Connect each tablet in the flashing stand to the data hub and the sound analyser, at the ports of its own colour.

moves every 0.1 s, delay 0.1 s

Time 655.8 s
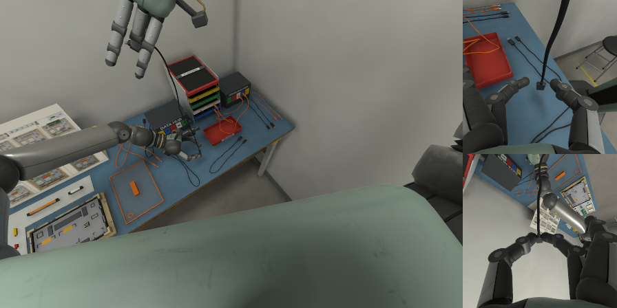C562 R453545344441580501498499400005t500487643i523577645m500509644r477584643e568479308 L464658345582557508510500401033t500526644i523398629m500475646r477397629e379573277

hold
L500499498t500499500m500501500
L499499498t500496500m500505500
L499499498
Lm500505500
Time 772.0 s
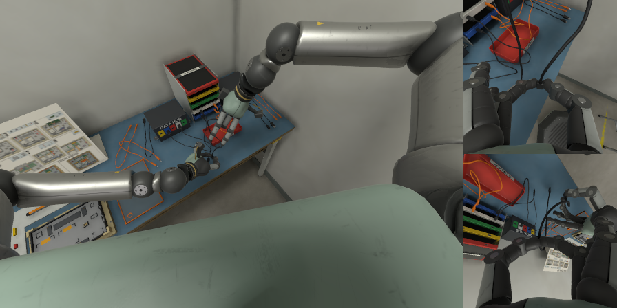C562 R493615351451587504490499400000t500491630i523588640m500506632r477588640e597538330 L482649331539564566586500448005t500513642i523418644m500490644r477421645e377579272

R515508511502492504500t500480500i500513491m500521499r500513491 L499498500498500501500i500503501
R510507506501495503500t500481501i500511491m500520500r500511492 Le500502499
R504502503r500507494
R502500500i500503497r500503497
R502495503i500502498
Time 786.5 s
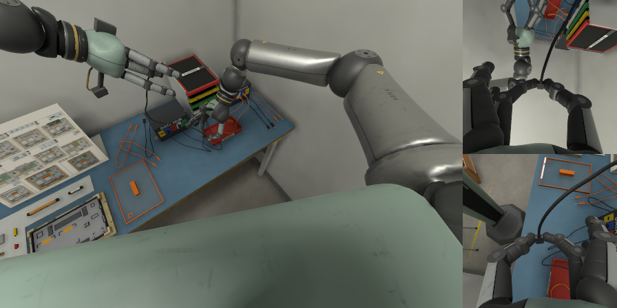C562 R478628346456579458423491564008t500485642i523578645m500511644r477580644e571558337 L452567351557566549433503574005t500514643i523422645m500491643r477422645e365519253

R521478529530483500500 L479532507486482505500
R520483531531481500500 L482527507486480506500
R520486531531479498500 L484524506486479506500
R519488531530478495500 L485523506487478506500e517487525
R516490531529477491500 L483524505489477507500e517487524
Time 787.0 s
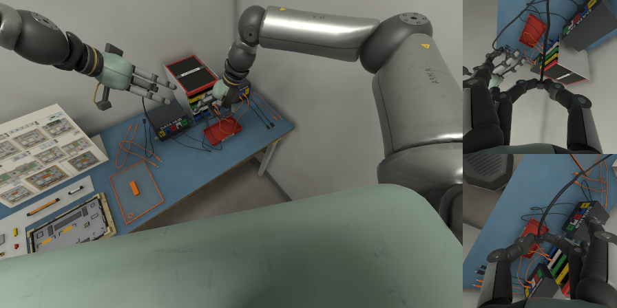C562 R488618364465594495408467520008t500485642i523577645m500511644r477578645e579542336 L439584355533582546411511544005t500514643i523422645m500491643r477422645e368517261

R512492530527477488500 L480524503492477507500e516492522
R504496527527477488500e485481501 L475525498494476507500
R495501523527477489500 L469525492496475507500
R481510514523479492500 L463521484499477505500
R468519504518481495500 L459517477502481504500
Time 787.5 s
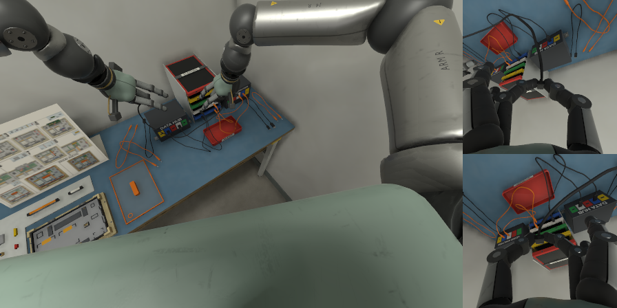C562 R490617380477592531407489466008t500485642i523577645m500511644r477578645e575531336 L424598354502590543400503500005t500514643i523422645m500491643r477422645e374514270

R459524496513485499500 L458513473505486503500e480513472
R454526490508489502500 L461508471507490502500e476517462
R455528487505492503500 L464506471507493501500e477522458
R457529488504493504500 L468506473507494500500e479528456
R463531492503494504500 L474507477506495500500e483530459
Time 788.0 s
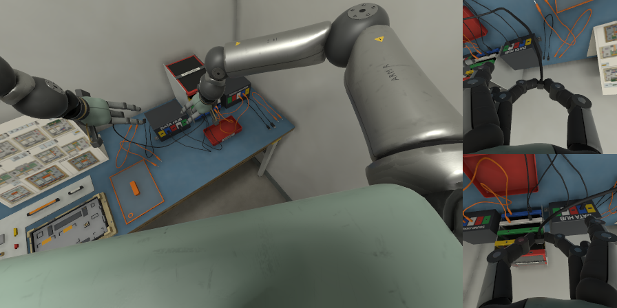C562 R467631377469585542418497443008t500485642i523577645m500511644r477578645e560539339 L403604340489585552403501478005t500514643i523422645m500491643r477422645e364523252

R470531496502495503500 L479508482505496501500
R478529499501497502500 L486509488503497501500
R483529501501498502500e478521496 L491508491502498501500
R487528504e483518496 L494509493502499501500
R490528505501499501500e484520495 L496510495
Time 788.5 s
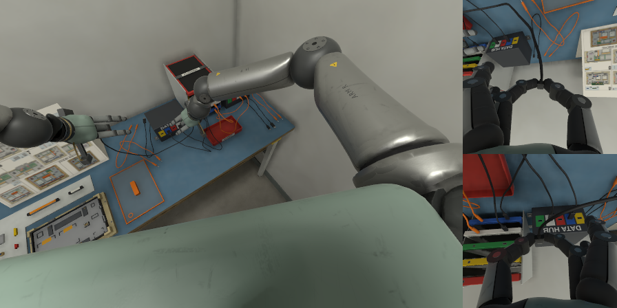C562 R452648376462583542422496438008t500485642i523577645m500511644r477578645e547552337 L393609333485581557404502472005t500514643i523422645m500491643r477422645e358535235

R492530506e484521494 L498510497501499500500
R493530507 L499511498
R495528508 L501511498
R496526507 L502510499
R497521505500499501500 L502507499
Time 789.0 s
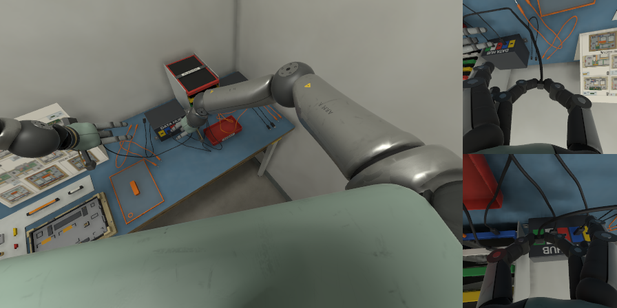C562 R447665381462583542422496437008t500485642i523577645m500511644r477578645e538563334 L392615332485580558404503471005t500514643i523422645m500491643r477422645e358538232

R499514504 L501504499
R500506502 L501501499
R501501499
hold
hold
hold
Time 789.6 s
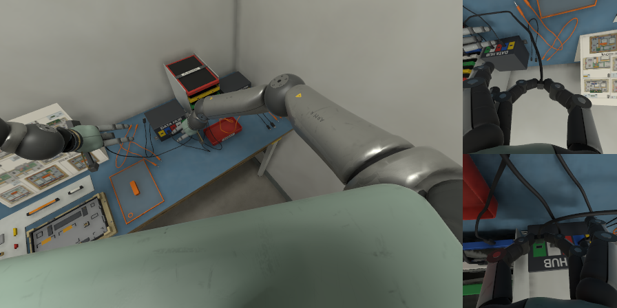C562 R446670382461582542423495437008t500485642i523577645m500511644r477578645e535568332 L392617332485580558404503471005t500514643i523422645m500491643r477422645e358539233

hold
L502499499
R501499500 L503498500
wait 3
R500497501501500500500
R499496503
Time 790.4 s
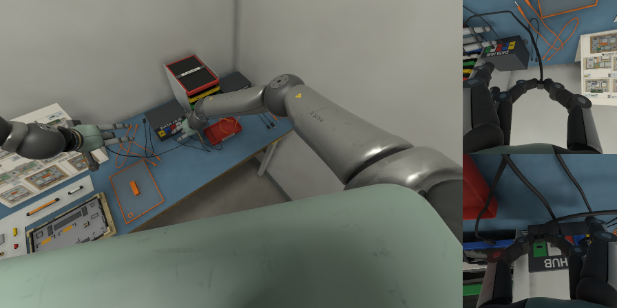C562 R446670382461582542423495437008t500485642i523577645m500511644r477578645e535569332 L392617332485580558404503471005t500514643i523422645m500491643r477422645e358539233

R498496504501501500500
R498496504
R498497503501500501500
R499499503
R500501503
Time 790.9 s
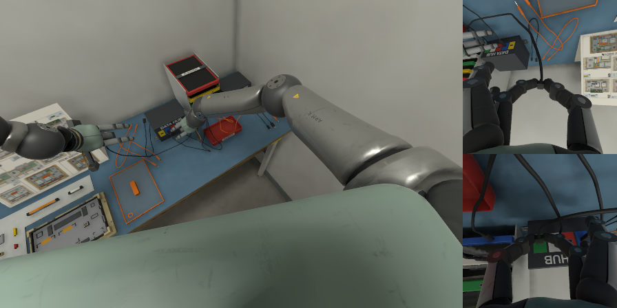C562 R444669385461581543422496437008t500485642i523577645m500511644r477578645e533568331 L392617332485580558404503471005t500514643i523422645m500491643r477422645e358539233

R499500502
R499500502
R499500503
R499499502
R499498501
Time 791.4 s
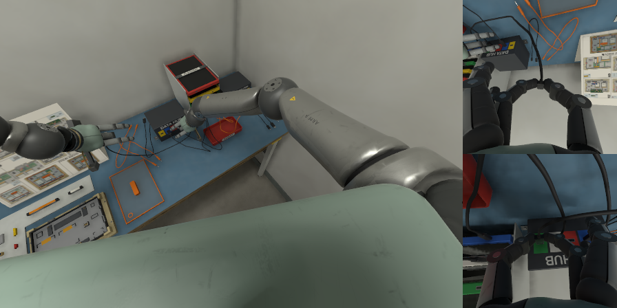C562 R443670387461581543422496437008t500485642i523577645m500511644r477578645e531570330 L392617332485580558404503471005t500514643i523422645m500491643r477422645e358539233

R499497502
R499497502
hold
hold
R498497504
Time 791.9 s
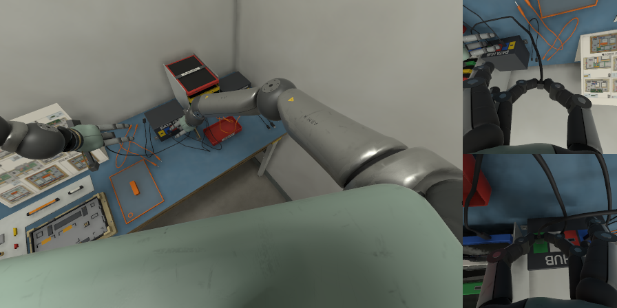C562 R443670387461581543423496437008t500485642i523577645m500511644r477578645e530570330 L392617332485580558404503471005t500514643i523422645m500491643r477422645e358539234

R496497507
R496497507
R496497507
R495497508 L501500500
R495496509
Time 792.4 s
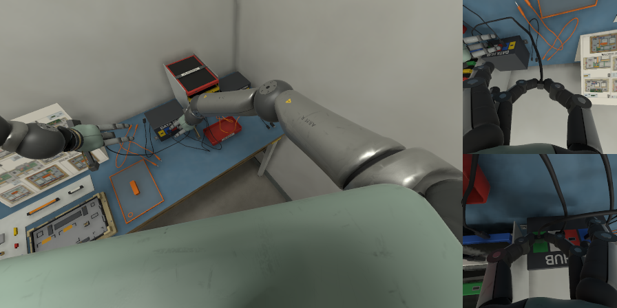C562 R442670389461582542423496437008t500485642i523577645m500511644r477578645e528570330 L392617332485580558404503471005t500514643i523422645m500491643r477422645e357539234

R495496509
R496496509
hold
hold
R498497505
R499498502t500527485m500461473
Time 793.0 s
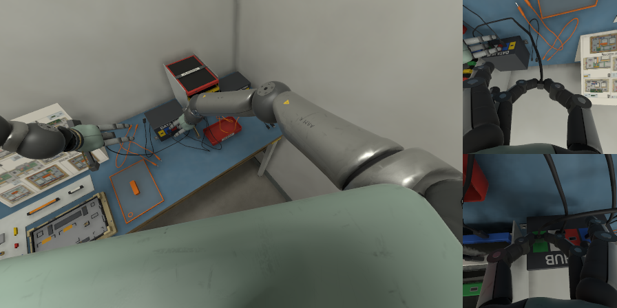C562 R441670390461582542423496437008t500485642i523577645m500511644r477578645e526571329 L392617332485580558404503471005t500514643i523422645m500491643r477422645e357539235

R500498501t500510496m500484493
R500497500t500501500m500499500
R502492498t500501500
R504485494e506487506
R508476488500500500500 Le500503500
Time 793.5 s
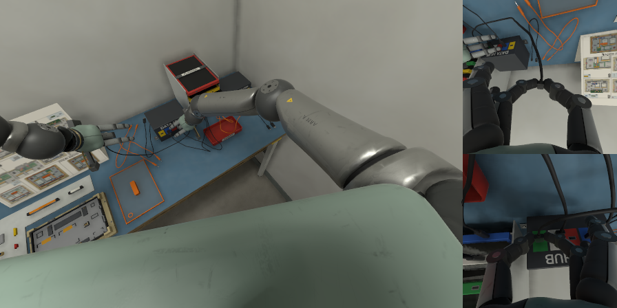C562 R442669388461581543422496437012t500483643i523577645m500513645r477578645e530570330 L392617332485580558404503471005t500514643i523422645m500491643r477422645e358539233

R512471484i500502499r500502499
R515468483t500499501i500512494m500503501r500512494 L503499499
R516467483499499499500t500498502i500514492m500505502r500517491 L505498502
R520469485499498499500t500497502i500514492m500505502r500516490 L510500505
R526471488499497500500t500497501i500513491m500504501r500512491 L516501510500499500500
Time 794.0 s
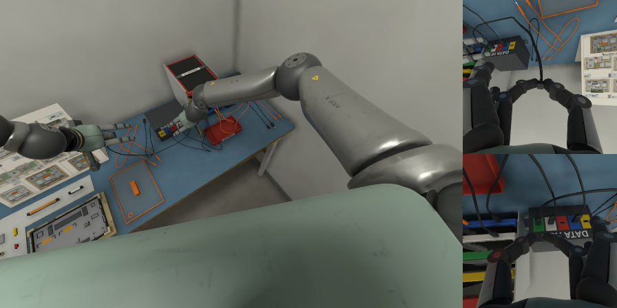C562 R448654381461582543423496437011t500484643i523586641m500513645r477588640e542557336 L393617332485580558404503471005t500514643i523422645m500491643r477422645e358539234

R535473492499494500500t500498501i500510492r500505496e538474506 L526503517500498500500
R544475495499492499500i500509493m500502501 L535504524500497500500
R550476497500491499500 L542505528500496500500
R552479498500491500500r500504497 L544505529500496500500e532487569
R551479499500490500500r500504496 L544505529500496500500e538490565
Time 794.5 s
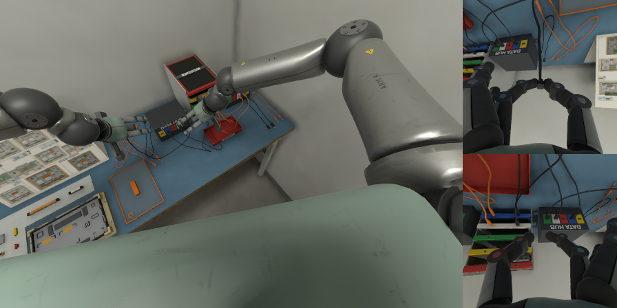C562 R468639377457582538431497428018t500481645i523602630m500517647r477598633e566544339 L407620343482580557406503467005t500514643i523422645m500491643r477422645e365533260

R551478498500490500500r500504496 L544504529500496500500e542495560
R551478497500490500500r500503497 L544505529500496499500e545499554
R551478498501490501500 L543505529500496499500
R551478499501490501500 L543505529500496500500
R551479499501490500500e542488475 L543505528500496500500
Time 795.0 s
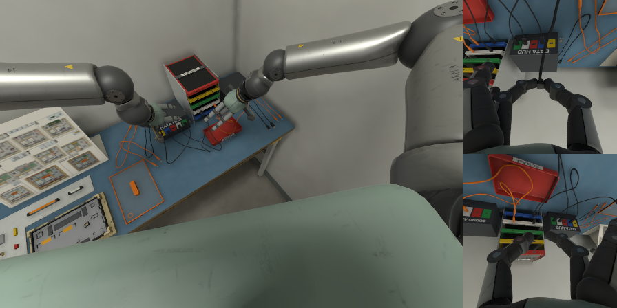C562 R495627377450581530445497416018t500481645i523603629m500518647r477602629e595535330 L430623360478580555409503459005t500514643i523422645m500491643r477422645e386531291

R550479498501490500500 L542505528500496500500
R550477498501491501500 L542506529500496500500e551509528
R549478498501491501500 L541506529501496500500e553508524
R549479499501490501500 L541507529501496500500e553513520
R545480499501491501500e523503476 L536511528500497500500e549518515
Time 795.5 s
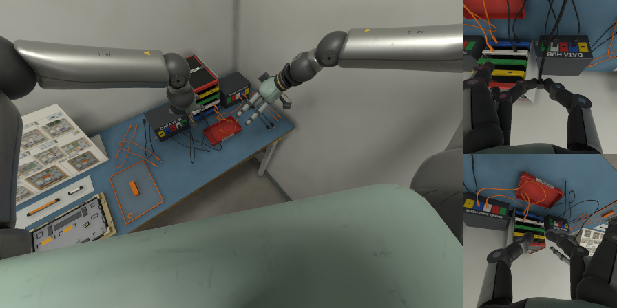C562 R523616376444580522462499408018t500481645i523603629m500518647r477602629e618531314 L452627377474580553412503452005t500514643i523422645m500491643r477422645e414535308

R539482498501492501500e518506480 L530516527500497500500e546520510
R530486498501494500500e512504486 L521520524
R520490499501496500500 L512522520501499500500
R512492499500497500500 L504525516501499500500
R508494498 L500527514
